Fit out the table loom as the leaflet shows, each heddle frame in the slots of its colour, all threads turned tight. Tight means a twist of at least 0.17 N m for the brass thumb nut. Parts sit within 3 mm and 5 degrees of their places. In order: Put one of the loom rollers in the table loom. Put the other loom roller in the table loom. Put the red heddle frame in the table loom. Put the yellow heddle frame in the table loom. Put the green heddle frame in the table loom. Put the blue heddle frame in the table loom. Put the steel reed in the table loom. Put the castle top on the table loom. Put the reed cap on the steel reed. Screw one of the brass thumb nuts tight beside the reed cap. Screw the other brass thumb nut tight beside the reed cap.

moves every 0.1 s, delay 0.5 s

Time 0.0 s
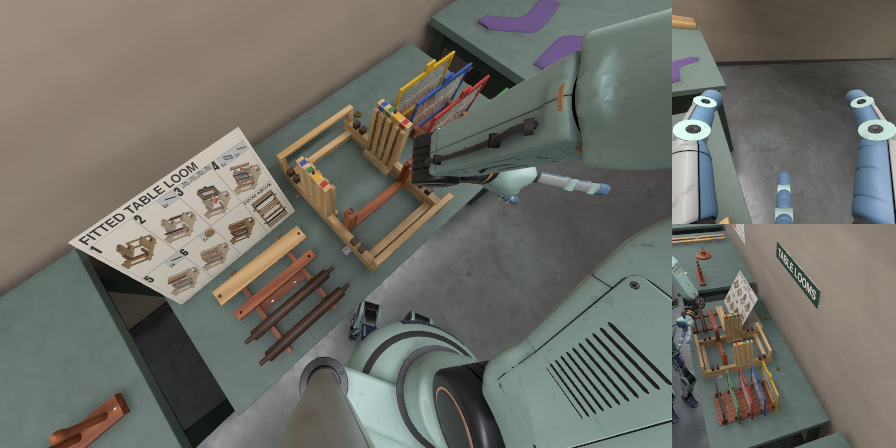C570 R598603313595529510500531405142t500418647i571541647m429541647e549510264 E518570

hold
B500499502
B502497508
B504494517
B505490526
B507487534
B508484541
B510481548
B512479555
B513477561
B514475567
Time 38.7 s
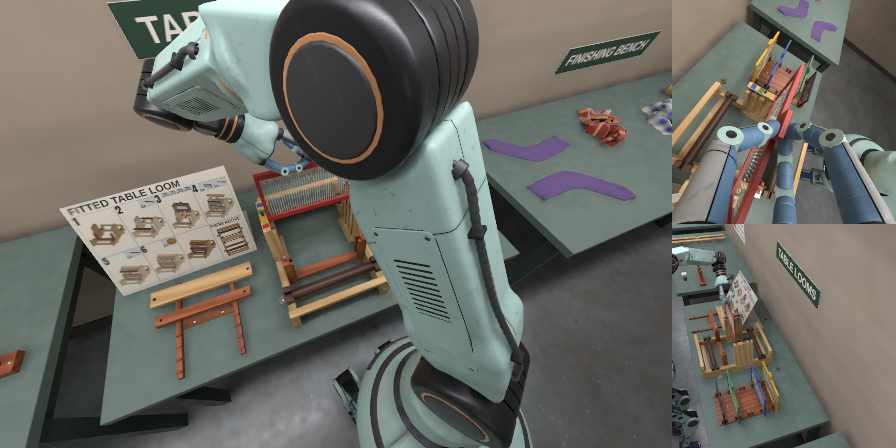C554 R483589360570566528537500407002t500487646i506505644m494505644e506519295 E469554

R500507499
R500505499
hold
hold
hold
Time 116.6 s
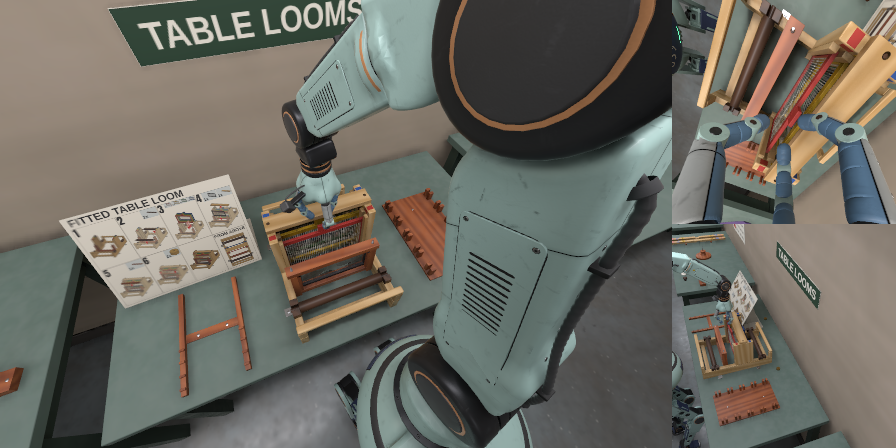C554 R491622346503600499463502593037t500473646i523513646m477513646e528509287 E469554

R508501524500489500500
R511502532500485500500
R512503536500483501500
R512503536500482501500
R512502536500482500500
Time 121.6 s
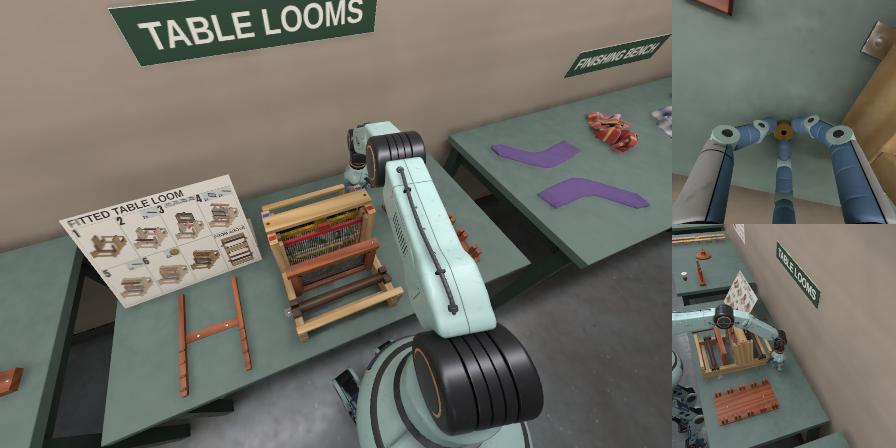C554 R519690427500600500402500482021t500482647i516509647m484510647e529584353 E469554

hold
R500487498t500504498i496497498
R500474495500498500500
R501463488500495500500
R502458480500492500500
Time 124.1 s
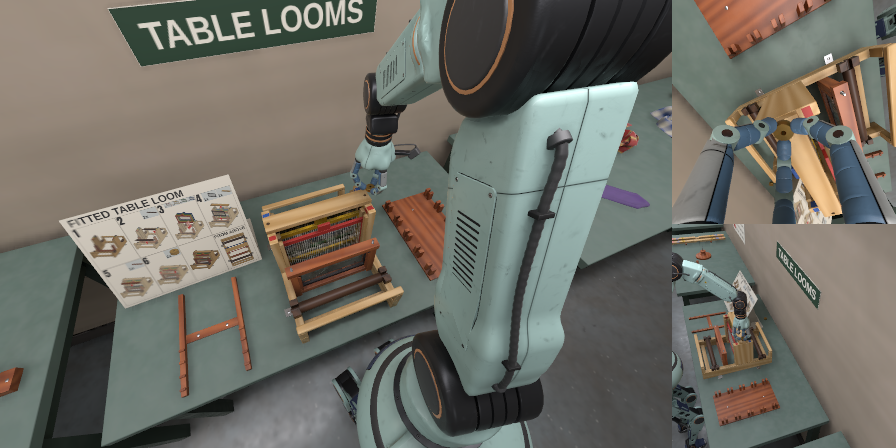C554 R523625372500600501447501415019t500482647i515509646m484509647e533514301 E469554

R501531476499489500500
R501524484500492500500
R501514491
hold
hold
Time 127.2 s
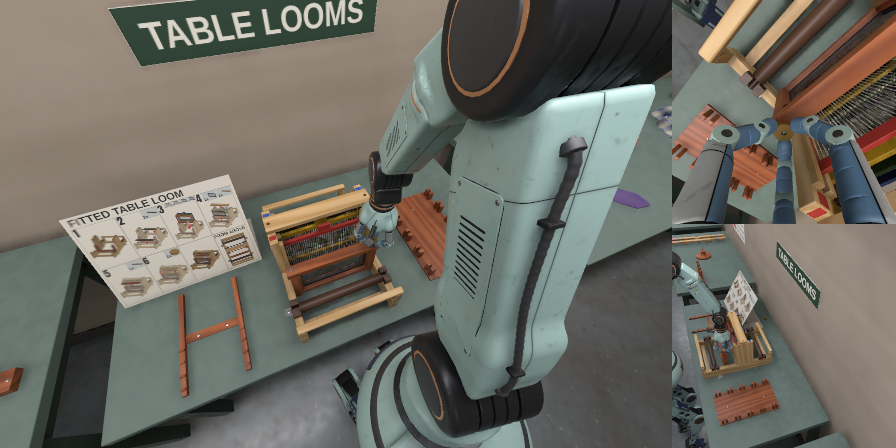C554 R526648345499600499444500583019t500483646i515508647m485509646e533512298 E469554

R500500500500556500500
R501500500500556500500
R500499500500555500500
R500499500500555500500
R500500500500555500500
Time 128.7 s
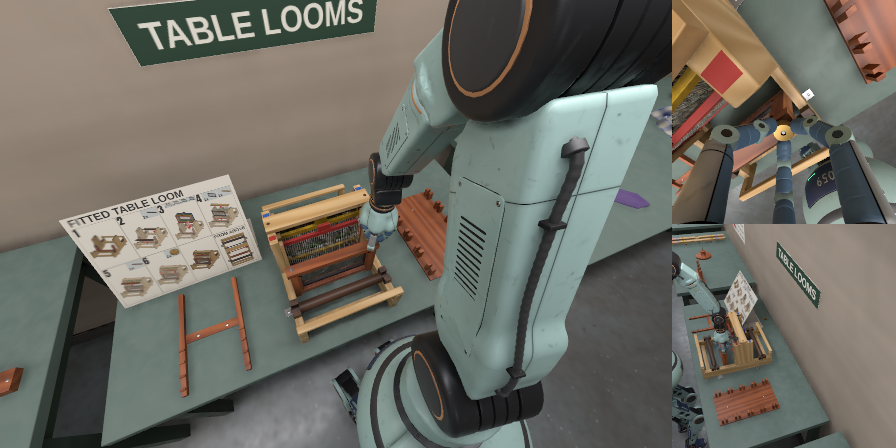C554 R526648346500600500559500419019t500482646i515509647m484509646e533512298 E469554

R500500500500445500500
R500500500501444500500i501500500m499500500
R500500500501444501500
R500500500500444501500
R500500500500445500500
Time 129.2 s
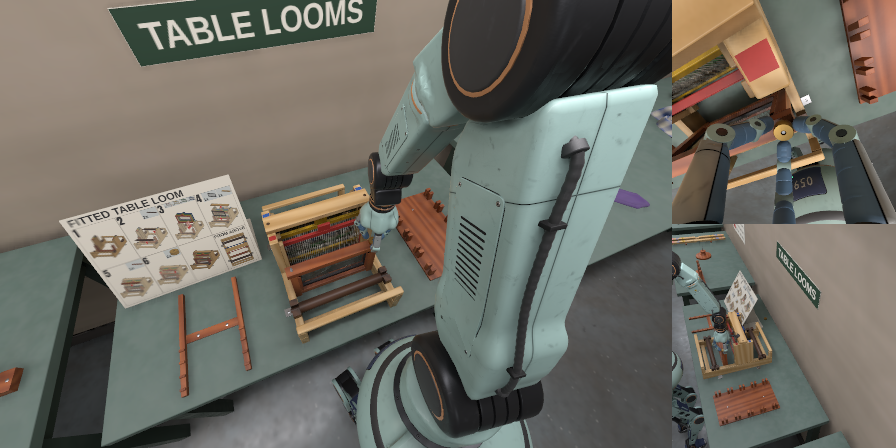C554 R526648346500600500589500454027t500478647i518510647m481511647e533512298 E469554

R500500500500444500500
R499499501500444500500i503500500
R499500501500444500500i501500500
R500500500500444500500
R501500500500444500500
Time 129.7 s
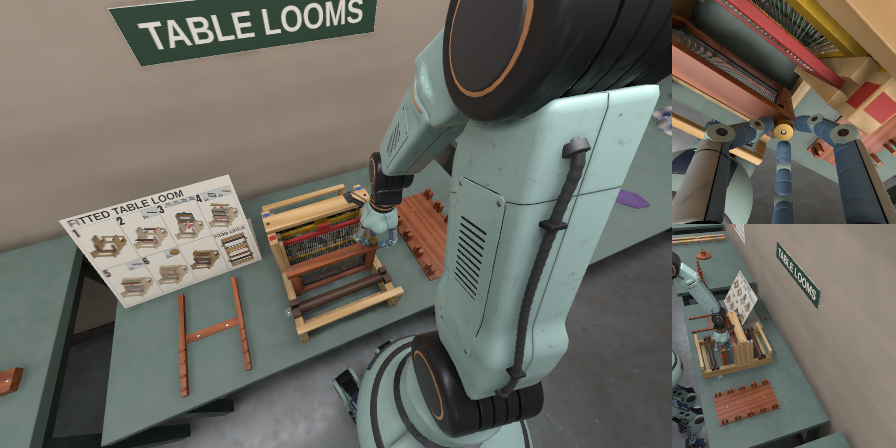C554 R526648345499600500585501553028t500478647i519511647m481511647e533512298 E469554

R500500500500445500500
R500500500500445500500
R500500500500444500500
R500500500500444501500
R500500500500445501500
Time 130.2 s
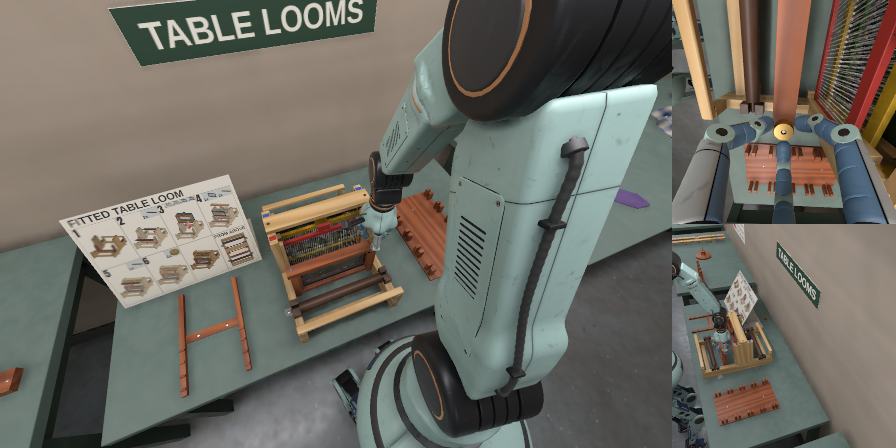C554 R526648345499600499496501600028t500478647i519511647m480511647e533512298 E469554

R500500500501445500500
R499500502501444500500m499504500
R499500501500444500500m500502500
R500500500500444500500
R500500499501444500500
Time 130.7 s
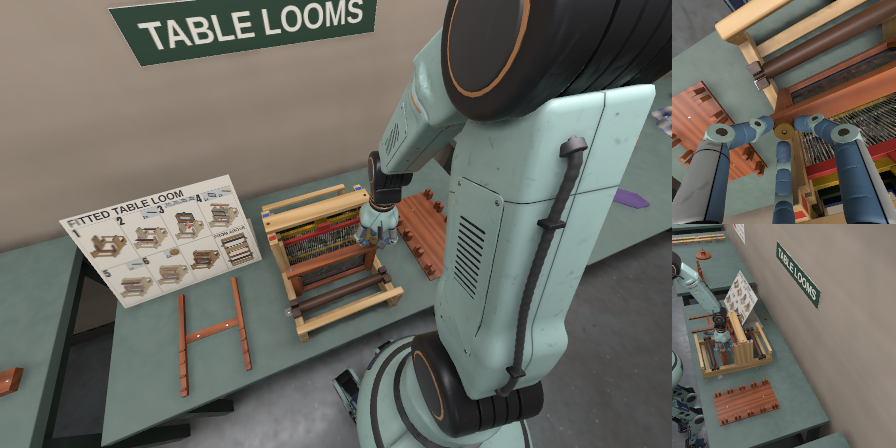C554 R526648345500600499411500547028t500478647i520511647m481510647e533513298 E469554

R500500500501445500500t500505500i496498500m504497500
R500500500500445500500
R500500500500448500500t500505500i496498500m504497500
R500500500500468500500i495497500m504498500
R500500500500488500500t500499500m501501500
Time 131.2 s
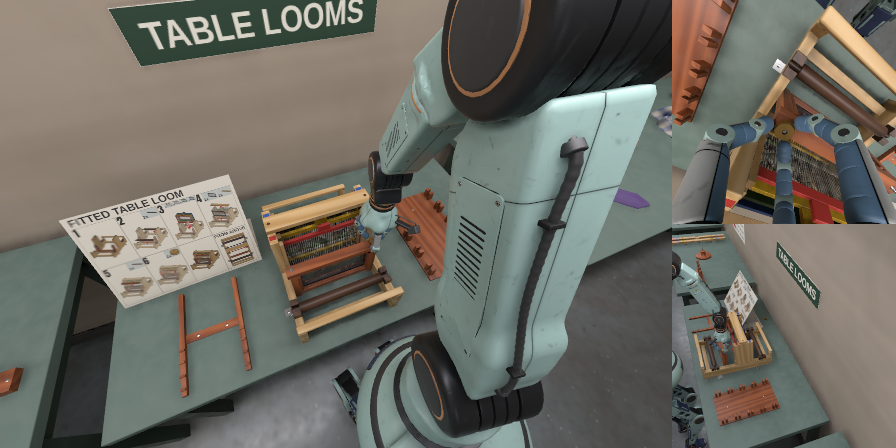C554 R526648346500600499415499447029t500478647i520511647m480512646e533512298 E469554

Rt500503498i497498498m505499498
Rt500507497i493496496m509496496
R500500500500504500500t500508497m509495495
R500500500500523500500i493496496
R500500500500544500500
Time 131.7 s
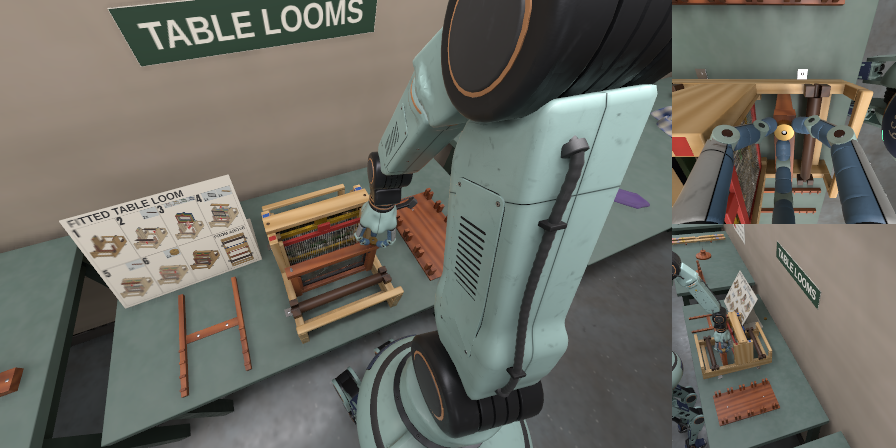C554 R526648345500600500488500401021t500482647i516509647m483509647e532512298 E469554

R500500500500554500500i492496496m508494496
R500500500500556500500t500507497i490496495m509493495
R500500500500556500500t500508497i489495495m510493495
R500500500499556500500t500508496m510492494
R500499500499556500500
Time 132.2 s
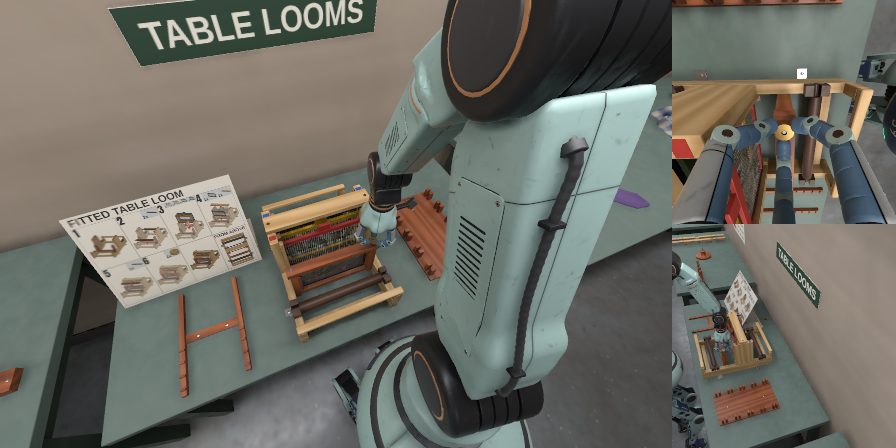C554 R526648346500600500476500403019t500483646i515508647m484509647e533512298 E469554

R500500500499555500500
R500500500500555500500i488495495
R500499500500556499500
R500499500499556500500
R500500500499555500500
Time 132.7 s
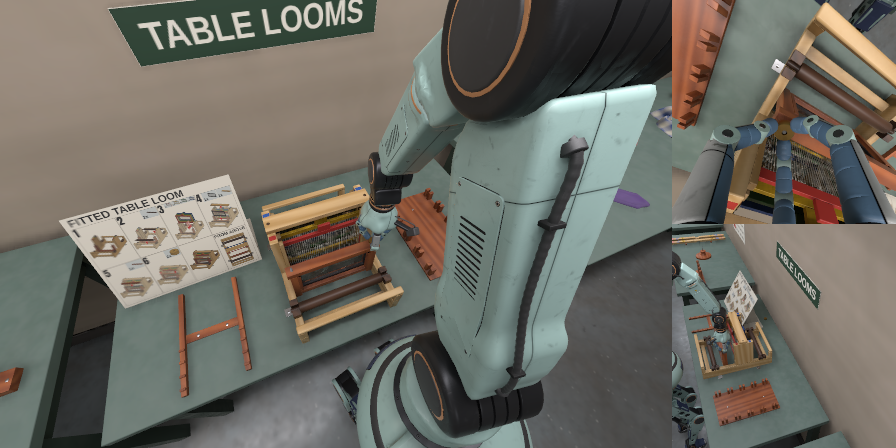C554 R526648346500600499404500470019t500483646i515508646m484509646e533513298 E469554

R500500500500556500500
R500499500500555500500
R500499500500556500500
R500500500500556500500i488496494m510493495
R500500500499556500500
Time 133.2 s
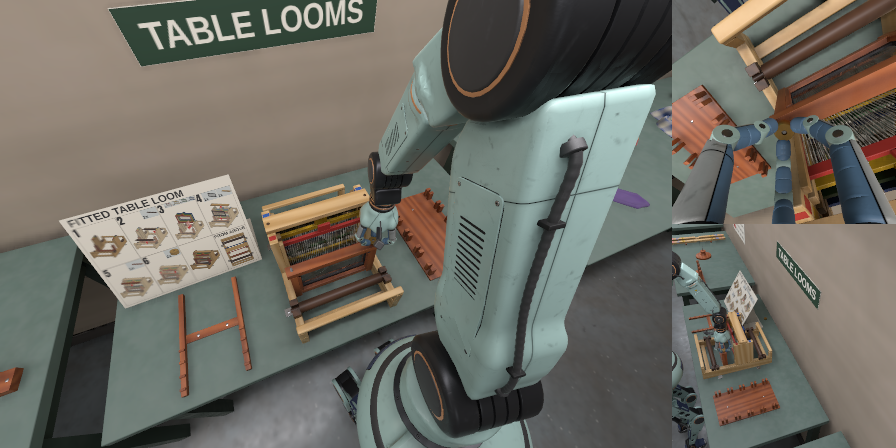C554 R526648345499600499426500567019t500483646i515508647m484508646e533513298 E469554

R501499500499556500500
R501499500500556499500
R500500500500556499500
R500500500500556500500
R501499500500556500500
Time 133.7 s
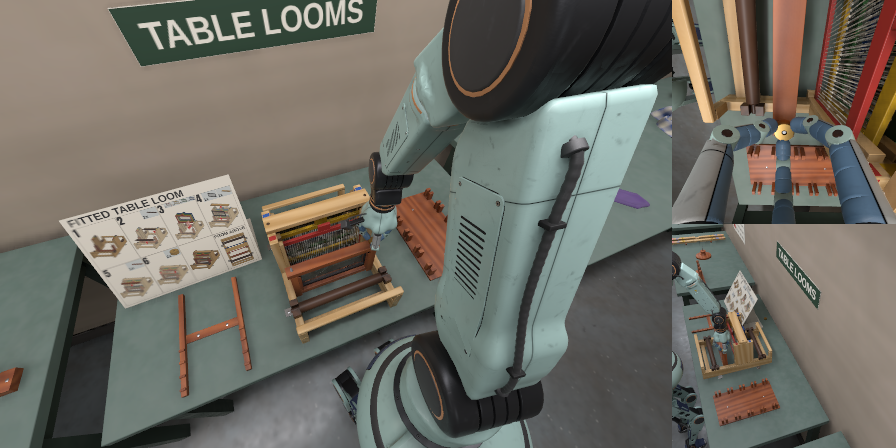C554 R525648345499600500521500598019t500483646i515508647m484508646e533512298 E469554

R501499500500556500500
R500500500500555500500
R500500500499555500500
R500499500499555500500t500507497i491497496m508495496
R500499500500557500500t500502499i497499499m503498499
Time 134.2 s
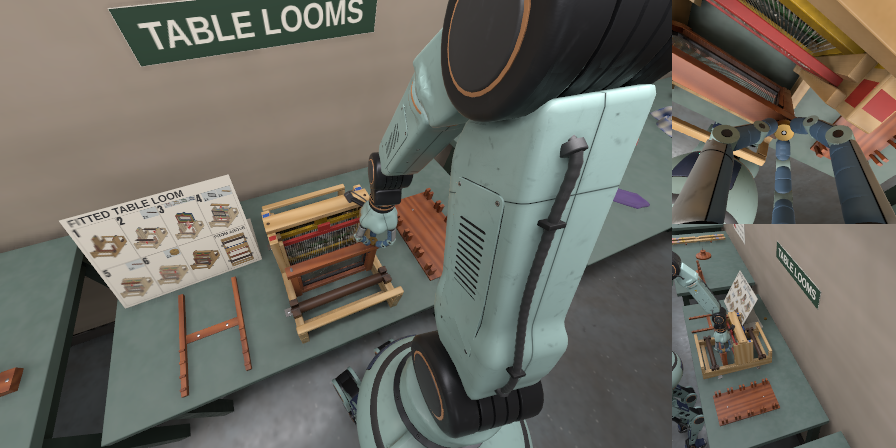C554 R525648345499600500598501520019t500483646i515508646m484508646e533512298 E469554

R500500500500549499500t500499500i501500500m499500500
R500500500500510500500t500496500i503501500m497501500
R500500500500467500500i503502500m497501500
R501500500500448500500
R500500500500444500500m499501500
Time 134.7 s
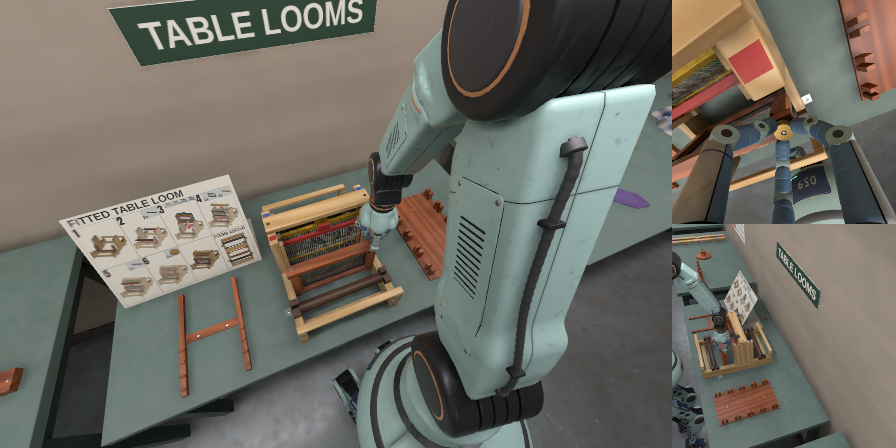C554 R525648345499600500575500433019t500483646i515508646m484508646e533513298 E469554

R500500500501444500500t500499500i501501500m500501500
R500500500501445500500m500502500
R500500500500445500500
R500500500500444500500
R500500500500444501500
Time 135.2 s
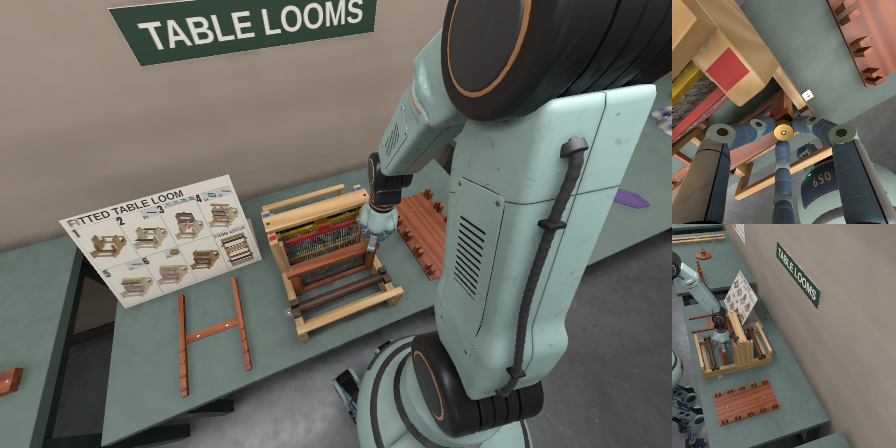C554 R526648346500600500577500436026t500479646i518510647m481509647e533512298 E469554

R500499500500445501500i500501500
R500500500500445500500
R499500501500444500500i503500501
R499500501500443500500i501500500
R500500500500444500500
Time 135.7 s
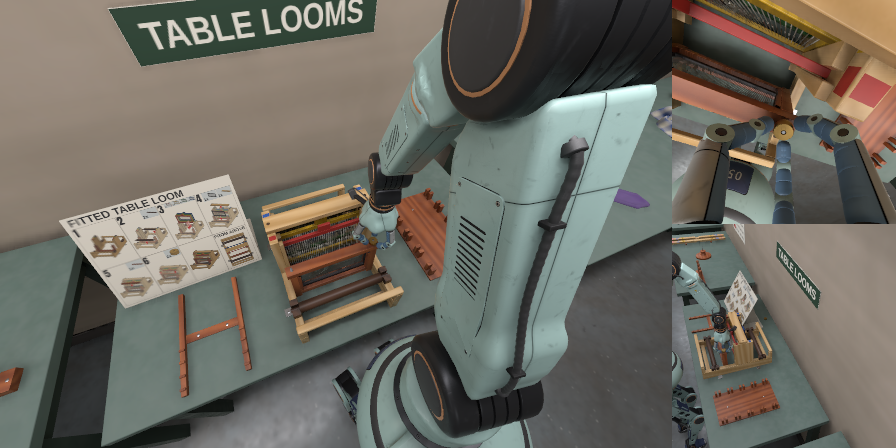C554 R526648346500600500594500535028t500478646i519511647m480511647e533512298 E469554

R500500500500444500500
R500500500500444500500
R500500500501444500500
R500500500501444500500
R500500500500445500500
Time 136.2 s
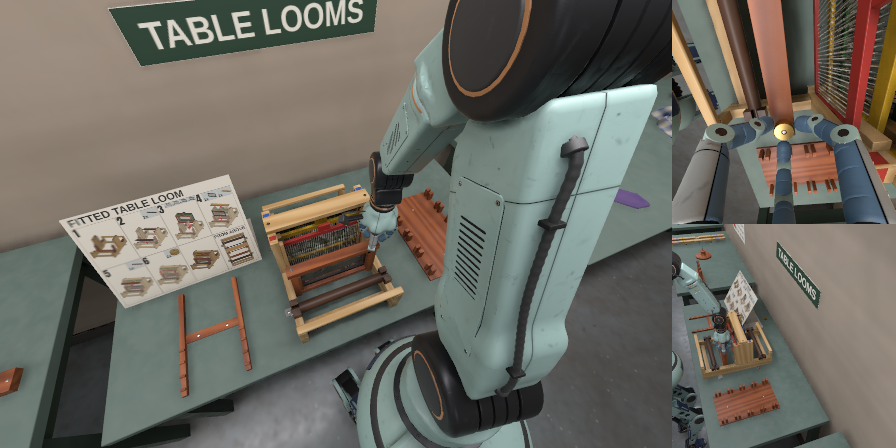C554 R526648345499600499517501599028t500478646i519511647m480511647e533512298 E469554

R500500500500445500500
R500500501500445500500
R499500502500444500500
R500500500500444500500
R500500499500444500500
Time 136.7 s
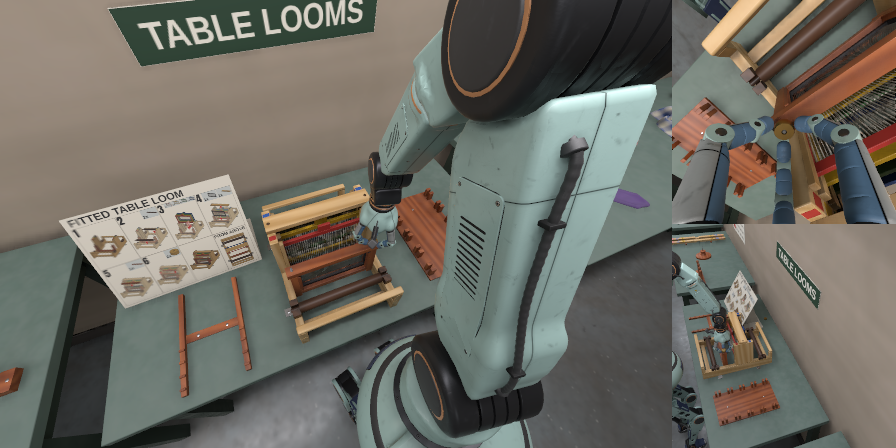C554 R526648345500600500423500564028t500478646i519511647m480511647e533512298 E469554

R500500500500445500500
R500500500500445500500t500504500i496497500m505497500
R500500500500444500500
R500500500501448501500i496497500
R500500500501467501500t500504501i495497500
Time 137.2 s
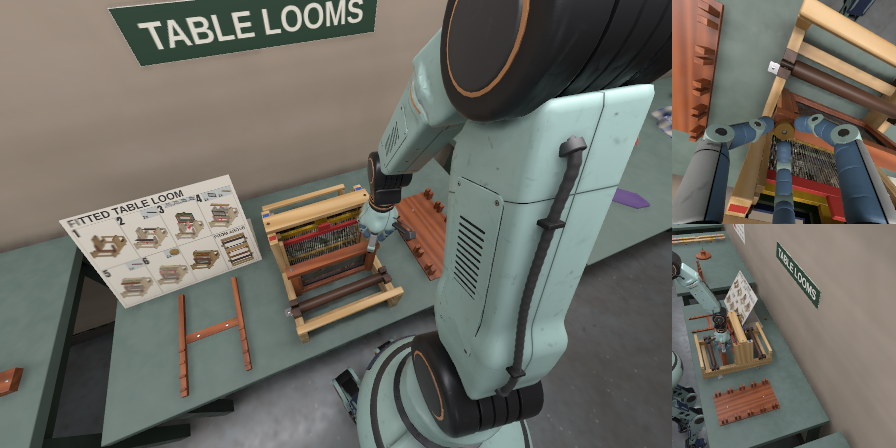C554 R526648345500600499406500466028t500478646i519511647m480511647e533513298 E469554

R501500500500488500500t500501500i498499499m503499499
Rt500503498i495497497m508497496
R500500500t500505497i493495496m512496495
R500500500500504500500i493495496
R500500500500523500500
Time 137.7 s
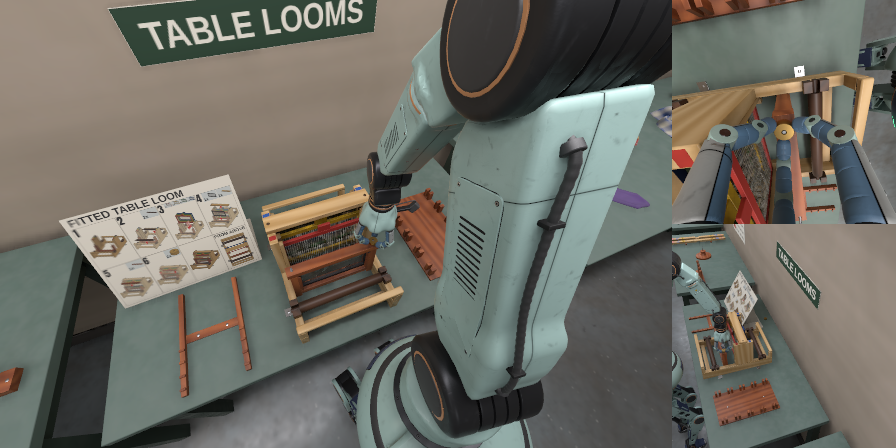C554 R525648346500600500480500402022t500481646i517510647m483509647e533512298 E469554

R500500500500544500500t500505498
R501499500500554500500t500506498i491496496m510495495
R501499500500556500500t500507497i489496495m511494495
R501500500499556500500i488496494m511493494
R500500500499556500500
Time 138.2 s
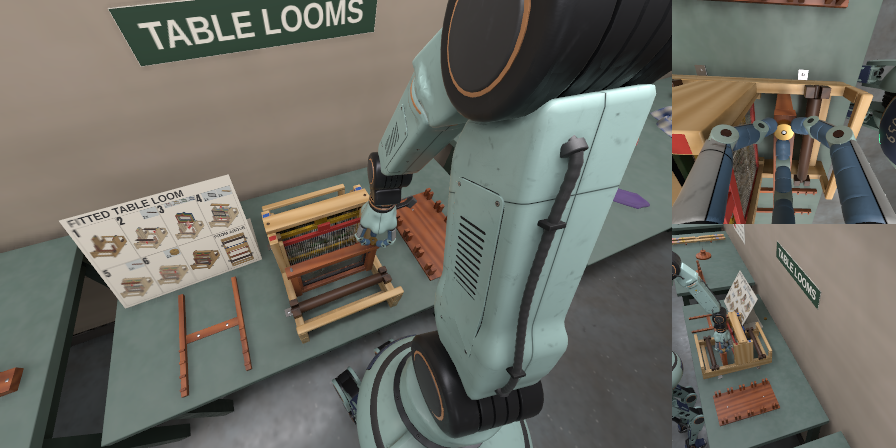C554 R526648345500600500488500401019t500482646i515509647m484508647e533512298 E469554

R500500500499555499500i488496494m511492494
R500499500500555499500
R500499500500555500500
R500500500500556500500
R500500500500556500500
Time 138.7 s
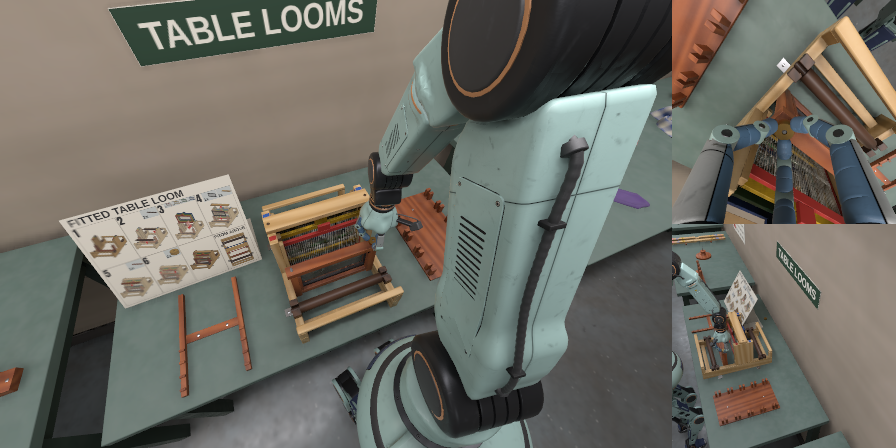C554 R526648346500600500413499451019t500483646i516508646m485509647e533513298 E469554

R500499500500557500500
R500499500499556500500i488497495
R500500500499555500500
R500500500500556500500
R500500500500557500500
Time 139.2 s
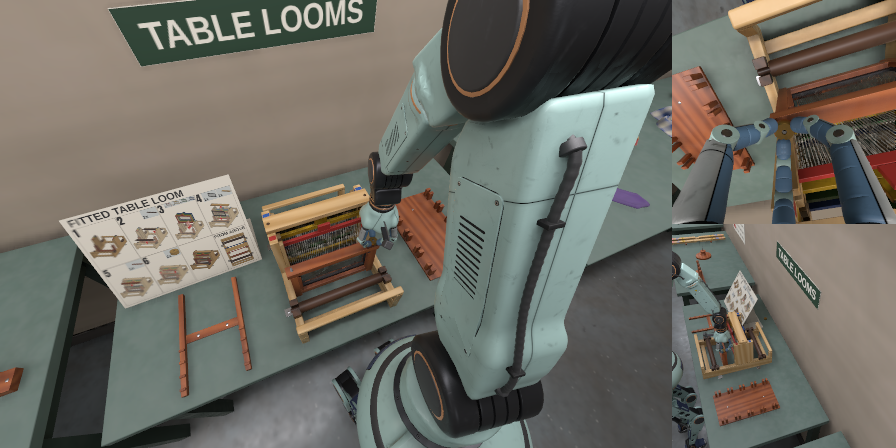C554 R526648346500600499414500550019t500483646i516508646m485508647e532513299 E469554

R500500500500556500500
R500499500500556500500
R500499500500556500500
R501500500500556500500
R501500500500555500500
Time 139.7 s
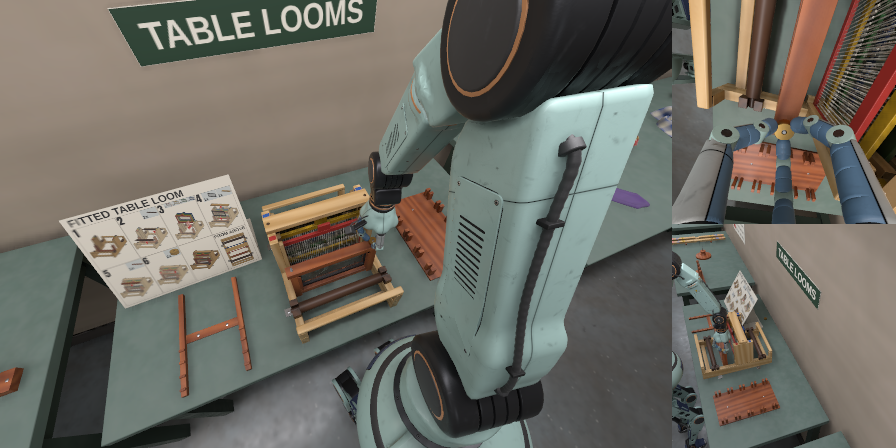C554 R525648345499600499501501600019t500483646i516508646m485508647e533513298 E469554

R500500500499556500500
R500500500499556500500
R500499500500555499500
R500499500500556499500i488498495m512494494
R501500500500556500500t500505498i491498497m509495496
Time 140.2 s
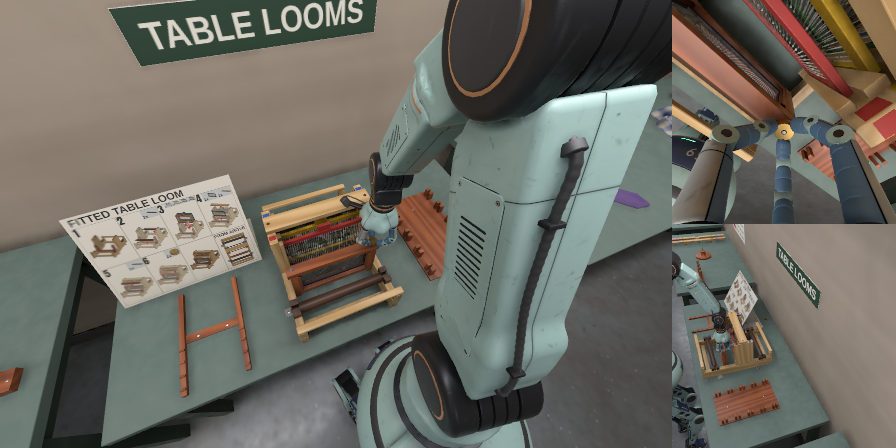C554 R526648345499600500587501550019t500483646i516508646m485508647e533512298 E469554

R501500500500556500500t500502499i497499499m503498499
R500500500499548500500t500499500i501500500m499500500
R500500500500510500500t500497500i503501500m498502500
R500500500500468500500t500496500i503502500m497501500
R500500500500448500500t500497500
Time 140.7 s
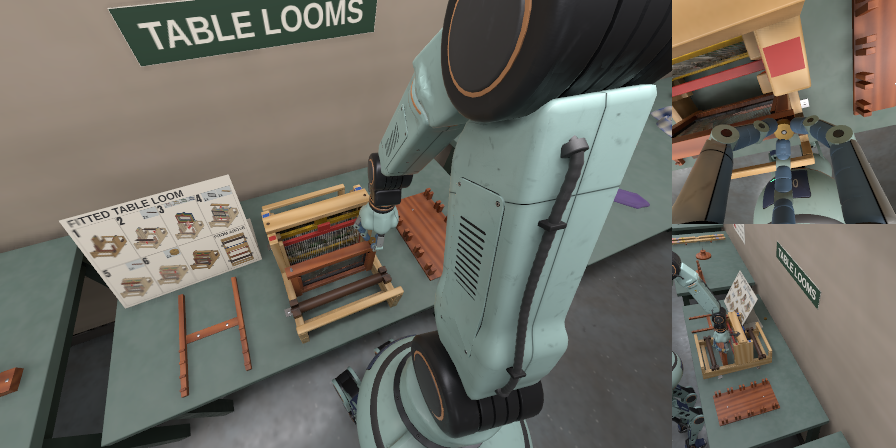C554 R525648345500600500581500441019t500483646i515508646m484508647e533512298 E469554

R500500500500445500500t500499500m498501500
R500500500501445500500i501501500m499502499
R500500500501444500500t500499500
R500500500500444500500i500501500
R500500500500444500500i500501500
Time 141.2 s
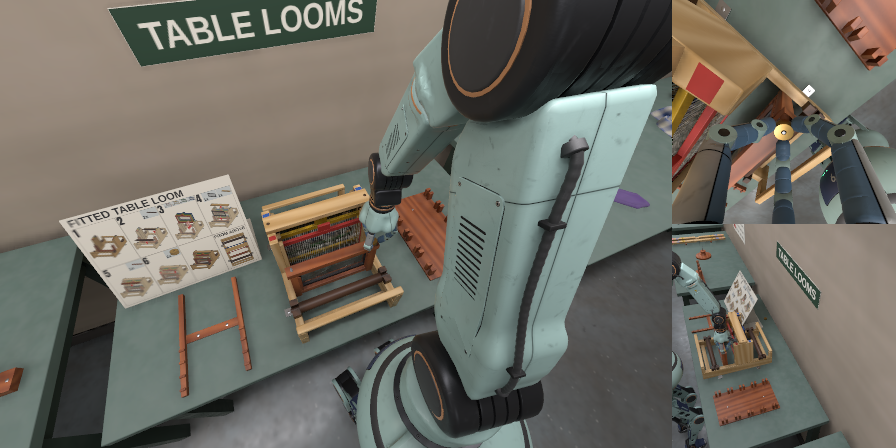C554 R525648345500600500563500422024t500480646i518509647m482509647e533512298 E469554

R500500500500445501500
R501500500500445501500
R500500500500445500500
R499499502501444500500
R499500501500443500500i501500500
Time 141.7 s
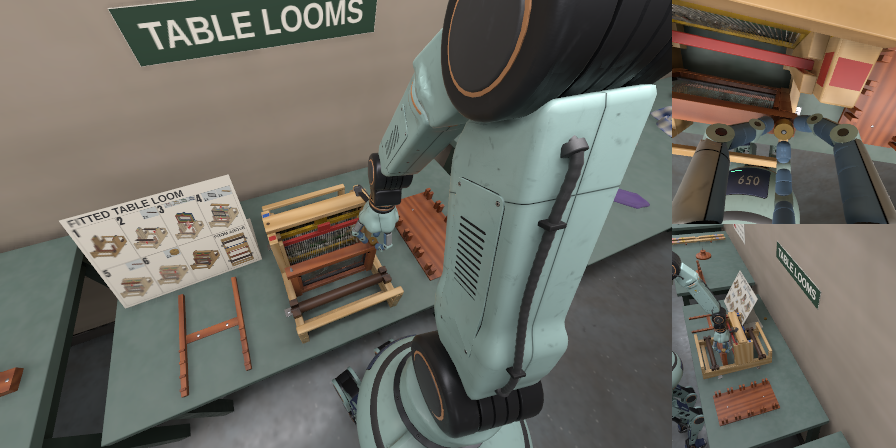C554 R525648345500600500599500515028t500478646i519510647m480511646e533512298 E469554

R500500500500444500500
R500500500500445500500
R500500500500445500500
R500500500500444500500
R500500500500444500500
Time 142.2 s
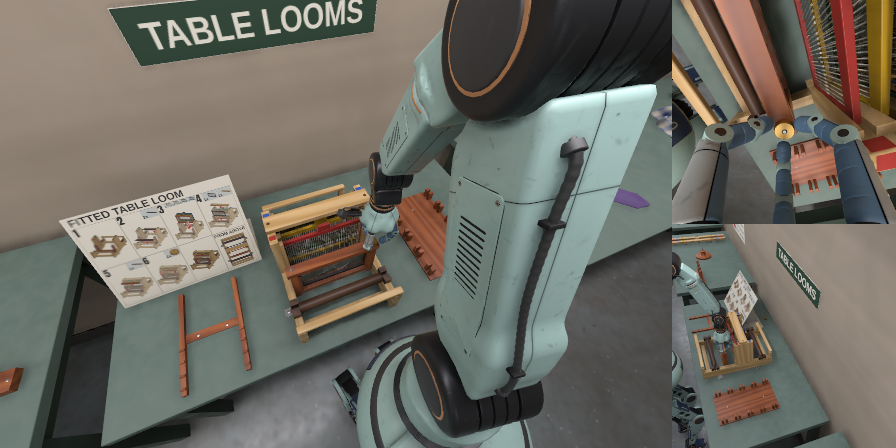C554 R526648346499600500527500596029t500477646i519511647m480511646e533512298 E469554

R500500500500444500500
R500500500500445500500
R500500501501445501500
R499500502501444500500m499504501
R499500501500444500500
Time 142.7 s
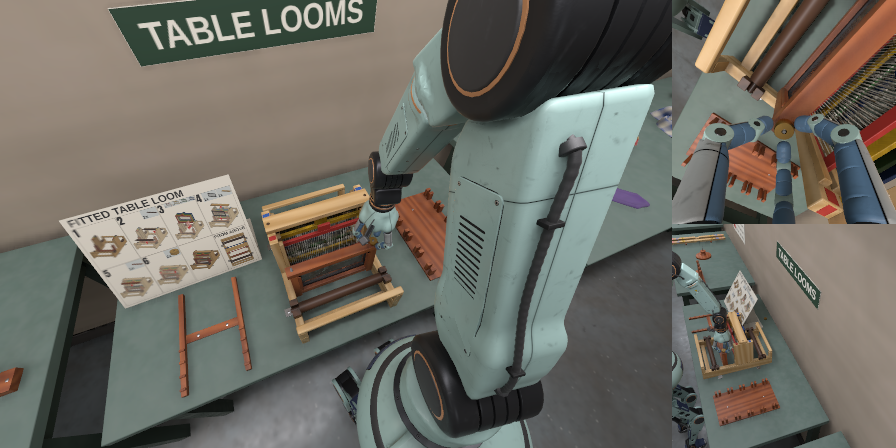C554 R526648346500600499438501579029t500477646i519511647m480511646e533513299 E469554

R500500500500445500500m500501500
R501500499500445500500
R500500499500444500500t500504500i496497500m505497500
R500500500501445500500m504497500
R500500500501449500500t500504500i496497500m504497500
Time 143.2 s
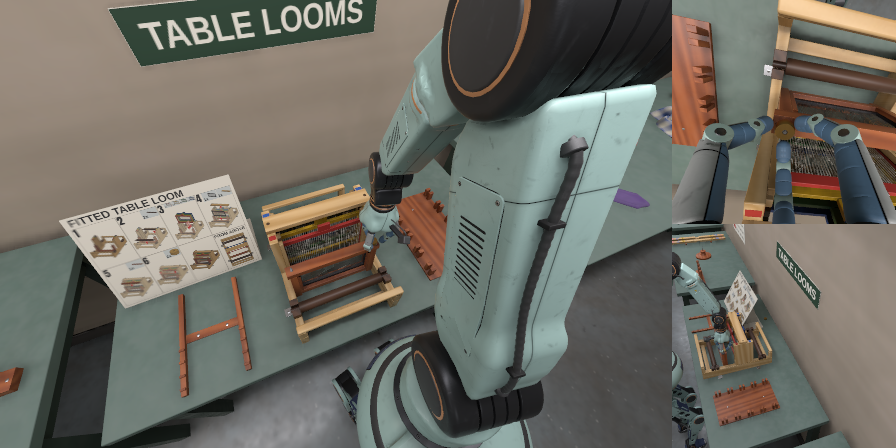C554 R526648346500600500401500486029t500477646i519511647m480511646e533512298 E469554

R500500500500467500500t500504501i495497500m505497500
R500500500500488500500t500504501i499500500m501500500
Rt500502499i496498498m505499498
Rt500504497i492495495m509496495
R500500500500504500500t500505496m510496495
